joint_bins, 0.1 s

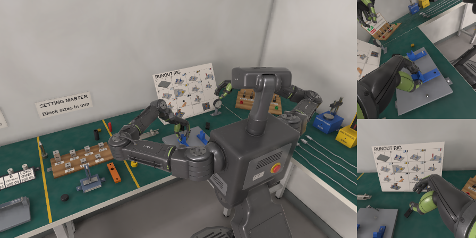R joints 78 72 -63 119 76 -57 78, 499 -221 202, 16 62 -77, 97 -25 -1, 32, tips 15 23 124, 24 70 126, 6 70 125, -10 40 66, -21 39 60. L joints 80 40 -80 99 115 -70 -32, 400 64 72, -26 0 -97, 1 100 0, 11, tips 16 -33 124, 24 -60 125, 7 -59 125, -10 -42 56, -22 -42 51. Torso joints 370. Base. Camera -453 589 882, 71 -41 -57, -49 -87 2

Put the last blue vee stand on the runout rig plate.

128 128 128 128 128 128 128 86 128 128 128 128 128 128 128 128 128 128 128 128 128 128 128 128 128 128 128 128 128 128 0 128 128 128 128 128 128 128 128 128 128 128 128 128 128 128 128 128 128 128
